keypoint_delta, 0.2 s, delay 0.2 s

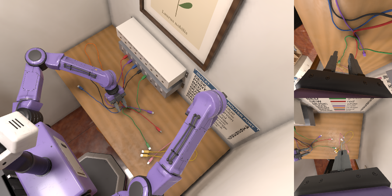R 195 786 244, 3 100 3, 76 0 -65, 4. L -129 1111 436, 28 88 -38, 79 1 61, 34. Base. Camera 1220, 1 91 40, 100 -1 0

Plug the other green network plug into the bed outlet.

R500500500503500497496500503 L500500500500500500500500500 B500500500
